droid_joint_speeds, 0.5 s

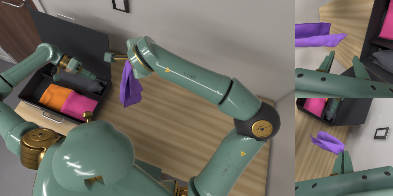R joints 140 14 -91 97 -96 82 -63, 431 74 1286, 43 38 -82, 65 50 57, 3. L joints 54 78 -53 100 157 -82 24, 434 306 1018, 6 -80 -59, 15 59 -79, 50. Torso joints 329. Base. Camera 76 -100 1838, 39 13 -91, 36 -93 2

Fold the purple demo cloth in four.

[0.01, 0.01, -0.07, -0.07, -0.05, 0.03, 0.04, 1.00, -0.14, 0.08, 0.06, 0.37, -0.38, 0.56, -0.42, 0.55, 0.000, 0.000, 0.000, 0.000]
